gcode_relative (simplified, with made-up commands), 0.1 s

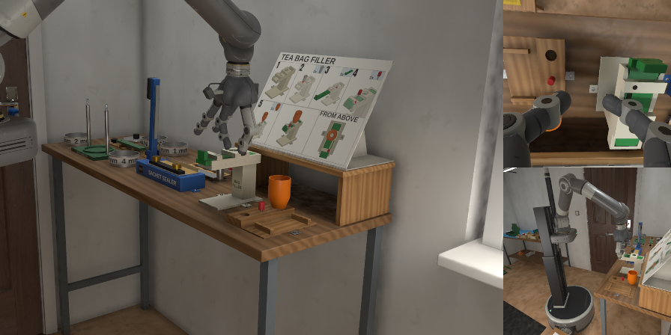R 550 -350 190, 5 4 -100, 42 91 6, 37, tips 0 -31 176, 30 123 159, 0 29 178, -30 123 159. Base. Camera -705 -984 474, 88 41 -24, 43 -90 3

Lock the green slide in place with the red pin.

G91 G1 X-1.4 Y-22.2 Z-6.3 A0.6 B0.3 C0.1 S37.0
